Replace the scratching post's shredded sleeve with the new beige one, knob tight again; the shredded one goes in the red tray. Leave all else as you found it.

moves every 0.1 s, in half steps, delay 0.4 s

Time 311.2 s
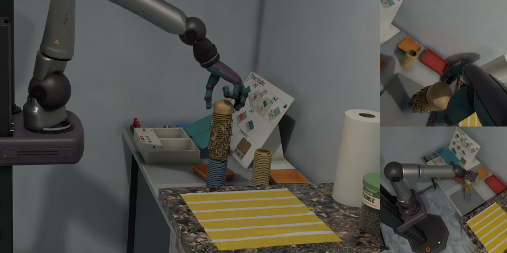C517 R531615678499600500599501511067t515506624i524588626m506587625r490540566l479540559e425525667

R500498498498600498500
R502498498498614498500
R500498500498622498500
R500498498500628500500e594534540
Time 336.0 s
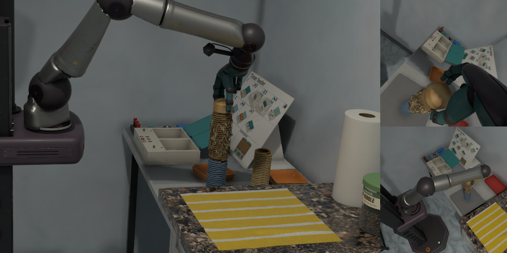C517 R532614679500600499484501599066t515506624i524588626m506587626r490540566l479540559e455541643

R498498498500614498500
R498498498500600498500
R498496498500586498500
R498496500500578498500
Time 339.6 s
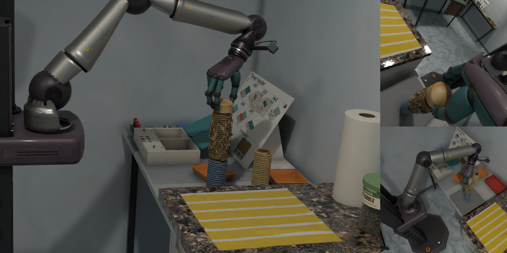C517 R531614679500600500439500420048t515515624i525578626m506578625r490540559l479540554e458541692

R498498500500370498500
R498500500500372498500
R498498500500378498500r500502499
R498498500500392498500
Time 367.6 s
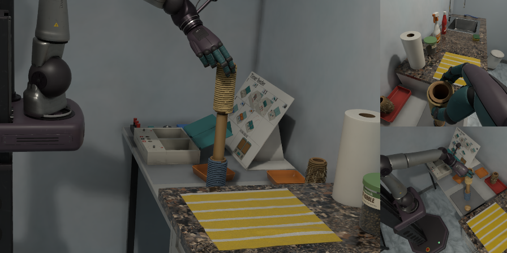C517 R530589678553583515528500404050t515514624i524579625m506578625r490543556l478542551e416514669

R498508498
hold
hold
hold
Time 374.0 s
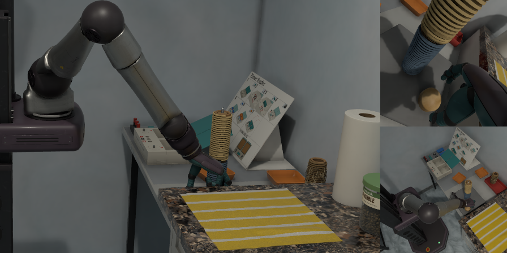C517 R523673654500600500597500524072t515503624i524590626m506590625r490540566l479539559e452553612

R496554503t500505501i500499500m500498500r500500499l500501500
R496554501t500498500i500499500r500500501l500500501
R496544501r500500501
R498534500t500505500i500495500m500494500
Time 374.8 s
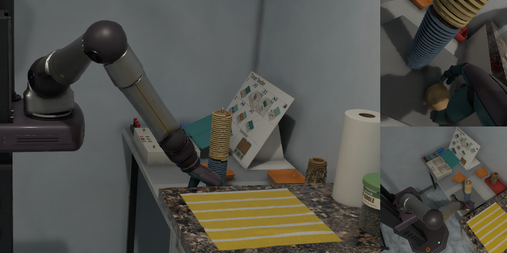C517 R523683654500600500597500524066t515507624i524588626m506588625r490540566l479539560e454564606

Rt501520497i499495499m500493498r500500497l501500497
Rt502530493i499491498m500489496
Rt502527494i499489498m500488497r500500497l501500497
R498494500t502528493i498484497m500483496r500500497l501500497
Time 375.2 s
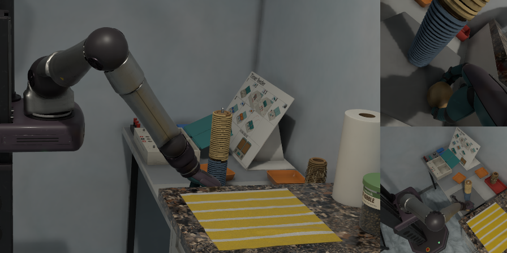C517 R523685654500600500597500526050t515513625i524578626m506579626r490540566l479539560e455567605

R498474500r500500497e491478507
R498448500r500500497l500500498
R498416498t501528493r500500497l500500498
R496390497
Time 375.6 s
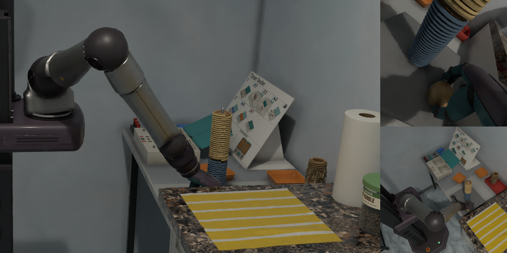C517 R523686654500600500597500526048t516517624i524580625m506580625r490540563l479539557e455567605

R496374497i499485498r500501498l500501498
R496368497
R495368495
R495368495500498500500r499501499l500501499
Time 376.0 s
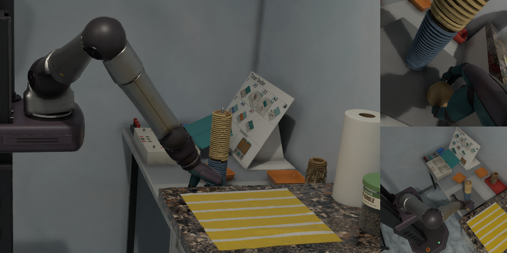C517 R523676654500600500597500526047t516516624i524579625m506579625r491540559l479539553e451553612

R497374496500490500500
R497380496500474500500
R497392496500440502500r500502499l500501499e464468551
R497402494500408502500e487492506
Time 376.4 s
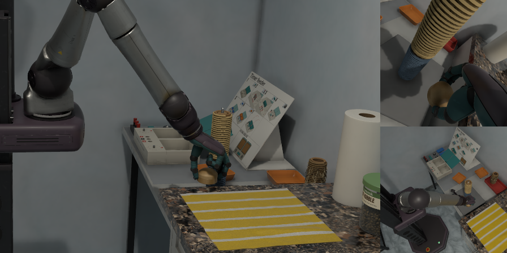C517 R523656653500600500597500526047t515516624i524578625m506579625r491540557l479540552e445534628

R497408496500388500500
R500410498500380500500
R503412510500378500500
R507418523500376502500
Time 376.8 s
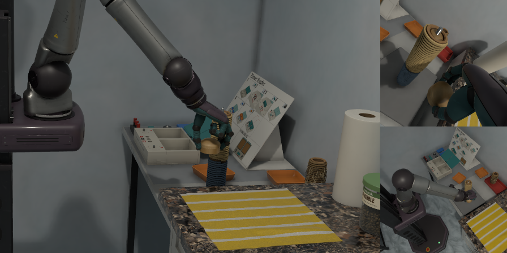C517 R522632652500600500588500547047t515516624i524578625m506579625r490542556l478542551e435521646

R514430543500376502500
R520446558500376502500
R526464571500378502500
R529482581500378502500
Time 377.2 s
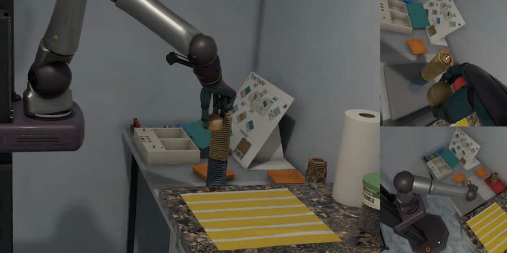C517 R523615653501600499535500594047t515516624i524578625m506579625r490543556l478542551e440525641

R531496585502378502500
R529506583502382500500
R521520564500398500500
R512532543500418500500
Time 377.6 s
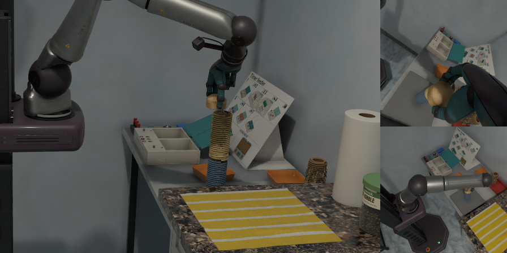C517 R526606662500600499469501595047t515516624i524578625m506579625r490543556l478542551e453532639

R505528520500450500500
R501514508500476500500
hold
hold
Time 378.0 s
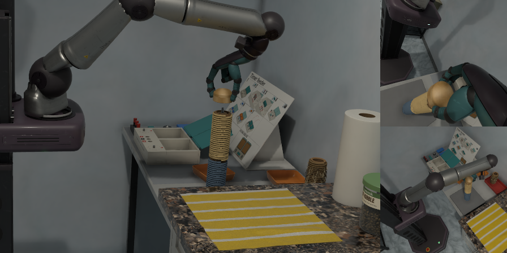C517 R531608677500600500411500546047t515516624i524578625m506579625r490543556l478542551e474546648

hold
R498502498
R496504499500502500500
R496508499500504500500
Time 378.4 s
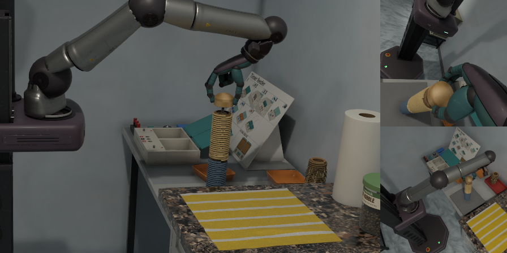C517 R532610678500600500405500531047t515516624i524578625m506579625r490543556l478542551e475547650

R496510499
R498512498
R498512498500500500500
R498512500
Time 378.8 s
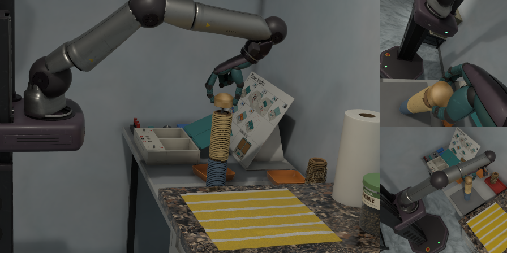C517 R532611678500600500405500532047t515516624i524578625m506579625r490543556l478542551e475547650

R498512500
R498510500
hold
hold
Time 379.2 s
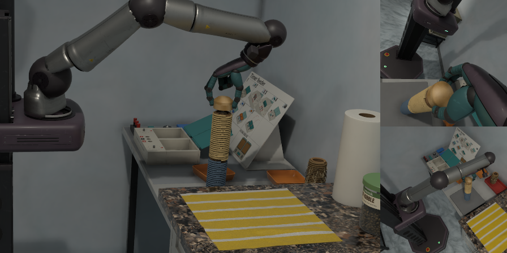C517 R532613678500600500406500533047t515516624i524578625m506579625r490543556l478542551e476548649

R498504500500544500500
R496504501500590500500
R496504501500622500500
R496502501500630500500
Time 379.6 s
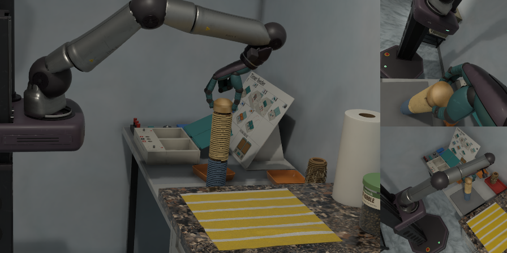C517 R532614678500600500406500533047t515516624i524578625m506579625r490543556l478542551e476548649

R498502500500632500500
R498502500500634498500
R498502502502634498500
R498502502500634498500
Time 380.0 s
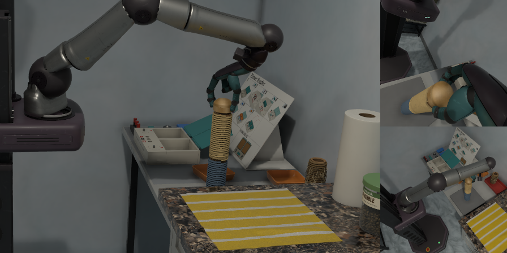C517 R531614678500600500434500575047t515516624i525578625m506579625r490543556l478542551e467541643

R498504502500634500500
R498504500500632500500
R498504500500622498500
R498504500500612498500
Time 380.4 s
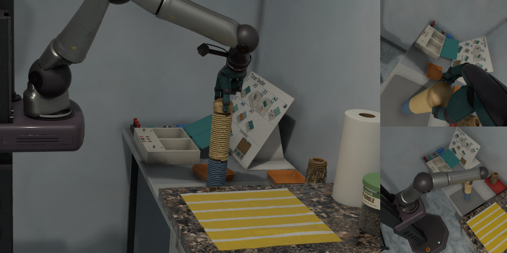C517 R531615679500600500508500600047t515515624i525577625m506578625r490543556l478542551e450528644

R498504500498600498500t503530493i498488498
R498504500500586500500
R498504500500574500500
R498504500500568500500
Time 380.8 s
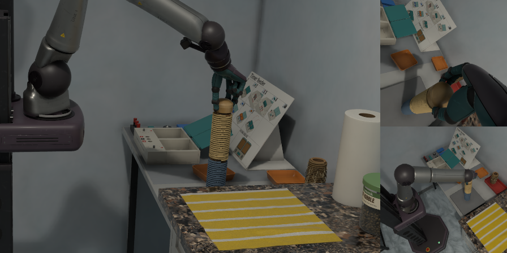C517 R531615679499600500576500565047t514515624i524577625m506578625r490543556l478542551e435519657

R496504501498566500500
R498504502500568500500
R498504502500568500500
R498504500500568500500t504530493i498487498
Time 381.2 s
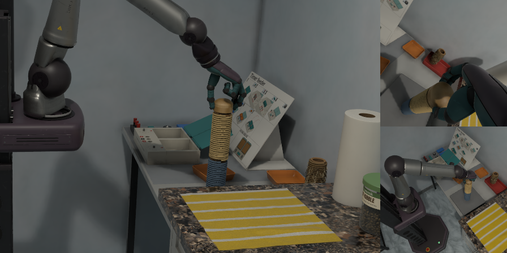C517 R531615679500600500598500519047t514515624i524577625m506578625r490543556l478542551e430516669

R498504500498578500500
R498504500498596500500
R498504500498612500500
R500504500498624500500
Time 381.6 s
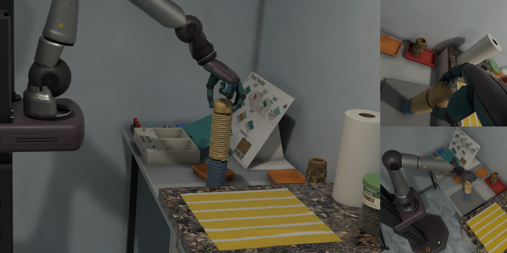C517 R531615679500600501598500478047t514515624i524577625m506578625r490543556l478542551e429516678

R500504500498628502500
R500504500500632502500
R498504500500632502500
R498504500500632500500
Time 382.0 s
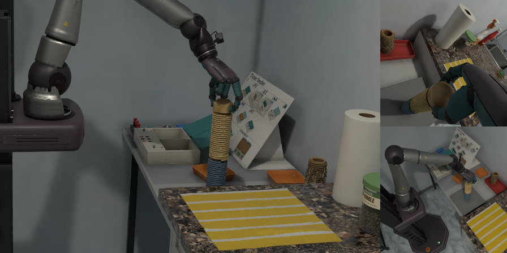C517 R532615679500600501569500428047t515516624i524578625m506578625r490543556l478542551e435520690

R498504500500632502500
R498504500500632502500
R500504500502624502500
R500504500502602502500
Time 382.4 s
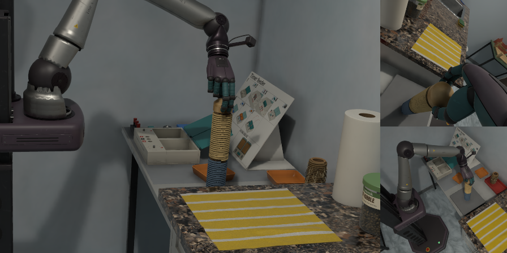C517 R532615678501600500506500400047t515515624i524578625m506578625r490543556l478542551e446527701

R498504500502574502500t502518497i499492499m500491498
R498504500502546500500t500503500i500498500m500498500
R498504500502524500500t500498500i500502500m500501500
Rt500496500i500503500m500503500
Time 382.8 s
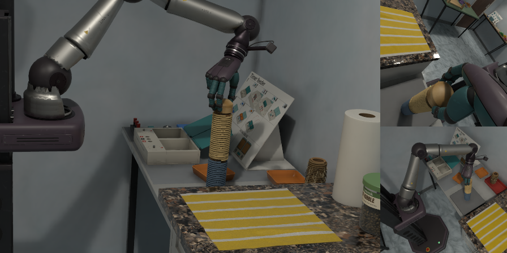C517 R532615678500600499427500432047t516516624i524578626m506578625r490543556l478542551e466542704

Rt500492500i499507500m500507500r500499501l500499501
Rt499491500i499509500m500510500r500497503
Rt499494500i500506500m500505500r500498506l500499504
Rt500498500i500502500r500499504l501497505
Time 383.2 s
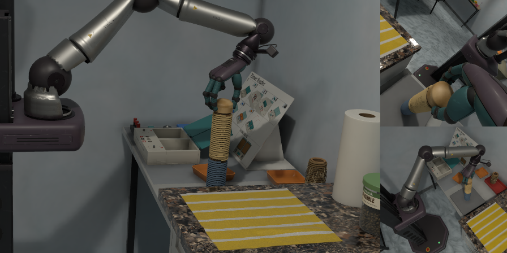C517 R531615678500600500411500453050t516514624i524579626m506580625r490543556l478542551e469545703

Ri500499500r500500503l501499506
Rt500501500m500499500r500500502
R499498496r500500502l500501503
Rr500500502l500500502
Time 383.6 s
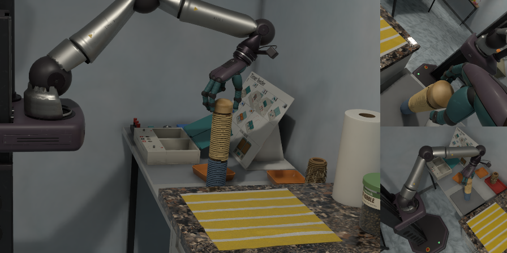C517 R532615679500600500411500454068t515506624i523588626m506589625r490540559l478541552e469545702

Rr500500502
R497500496r500500502
Rr500500502
hold
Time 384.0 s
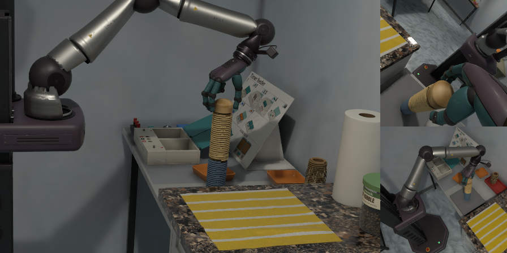C517 R532615679500600500411500454067t515506624i523588626m506588625r490540563l478540559e469545702

R498498498500498500500
R498498498500464500500
R498498498500420500500
R498498500500386498500
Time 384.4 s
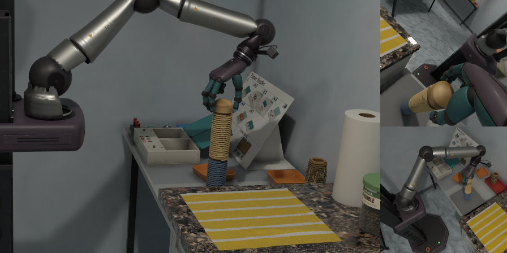C517 R532615678500600500411500455067t515506624i523588626m506588625r490540566l478539560e469545702

R496496501500372498500
R498496498498368500500
R498496498498368500500e403426467
R498498498498368500500
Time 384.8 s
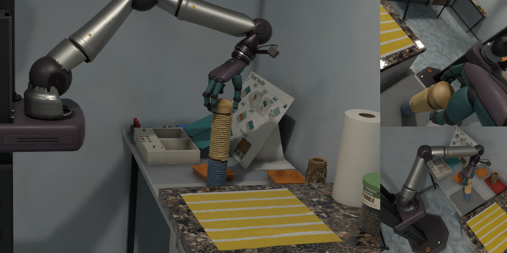C517 R532615678500600501427500431067t515506624i523588626m506588625r490540566l478539560e463540705

R498496500500368498500
R496498501500368498500
R496498501500368498500
R496498499500380498500
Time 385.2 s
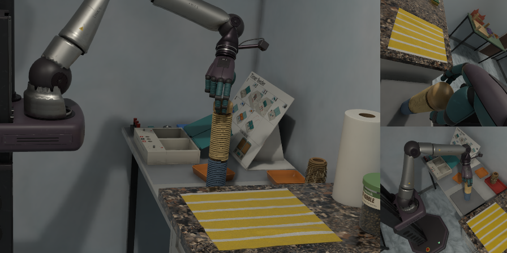C517 R532615678499600500498500400067t515506624i523588626m506588625r490540566l478539560e446527700

R498498498500394498500
R498498500502406498500
R498498498502416498500
R499496496502426498500
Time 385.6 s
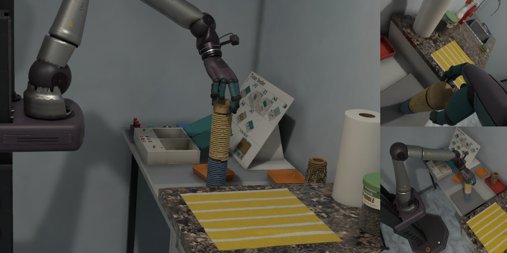C517 R531615678499600500564501423067t515506624i523588626m506588625r490540566l478539560e435520690

R499496496500432498500
R499498496500434498500
R500498498502432498500
R500498498502430500500
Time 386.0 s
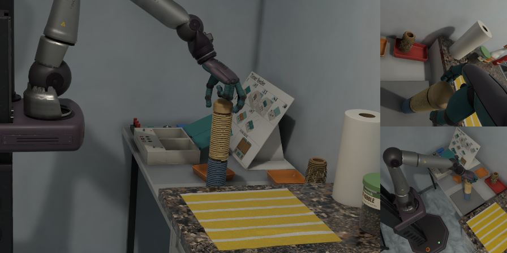C517 R531615679499600500596501473067t515506624i523588626m506588625r490540566l478539560e429516679

R500496498502426500500
R498496498502418500500
R498498498502400500500
R498498500502382500500
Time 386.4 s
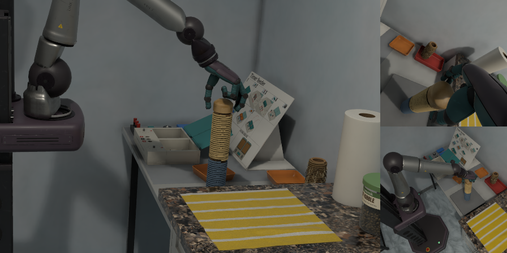C517 R531615678499600499599501515067t515506624i523588626m506588625r490540566l478539560e430516669

R500498498502372500500
R500498498502368500500
R497500496502368502500
R497502496502368502500
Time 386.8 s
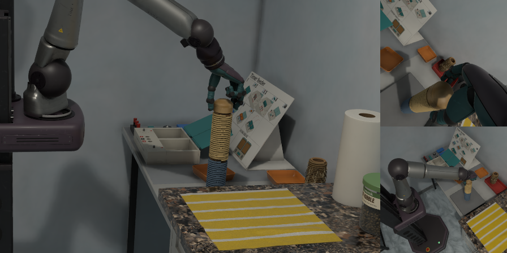C517 R531615678499600499574501567067t515506624i523588626m506588625r490540566l478539560e438520655

R498502498500368502500
R498502498498368502500
R496500499498368502500
R496500499498376502500
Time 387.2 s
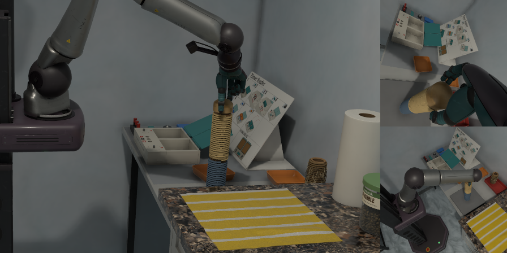C517 R532614679501600500503500600067t515506624i523588626m506588625r490540566l478539560e455532644

R496500501498398502500
R498500500496426503500t500509500i500492500m500490500
R498500498496456501500t500512500i500489500m500488500
R498500498496476501500t500511500i500489500m500488500
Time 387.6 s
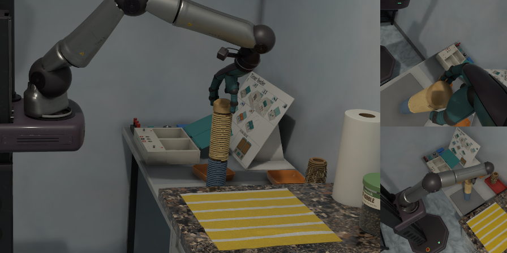C517 R532615678501600501437500578067t515506624i523588626m506588625r490540566l478539560e468541644

R498500498498490500500t500501500i500499500m500499500
Rt500511498i500496499m500494498r500500498l500500499
Rt501523496i499491499m500490497r500500497l501500497
Rt502528494i499487498m500486496r500500497
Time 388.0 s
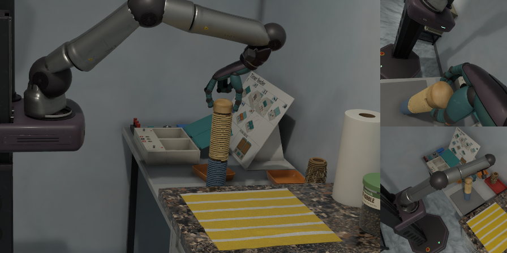C517 R532615678500600501406500535051t515514625i524580626m506579626r490540566l478539560e475547650

Rr500500497l501501497
R496500499500516500500t502529493i499484497m500483495r500500497
R496500499500558500500r500500497l500500498
R498500498500598500500m500483496r500500497l500500498
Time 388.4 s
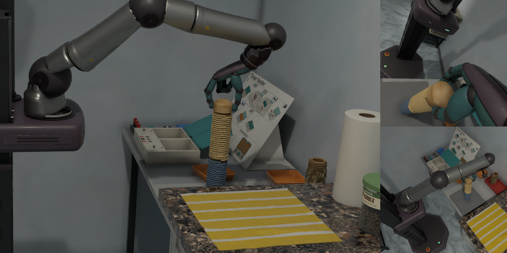C517 R532615678500600500405500533049t515515624i524579625m506579625r490540564l479539558e476548650

R498500498500622500500
R498498498500630500500r500501497l500501498
R498498498502634500500
R498500500502634498500
